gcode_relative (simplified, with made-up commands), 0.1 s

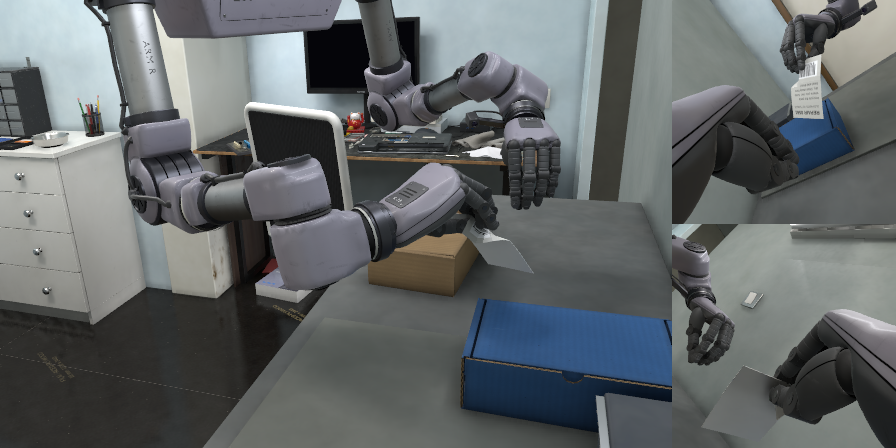R 461 -11 1050, 20 83 -53, 12 52 85, 0, tips 16 40 123, 21 49 125, 5 46 125, -11 49 120, -28 48 110. L 397 187 1011, 27 -32 -91, -58 70 -42, 0, tips 15 -41 124, 21 -51 126, 5 -50 126, -11 -51 122, -29 -52 109. Base. Camera 872 -565 1297, -72 60 -34, 65 76 -5

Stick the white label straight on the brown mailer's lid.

G4 P0
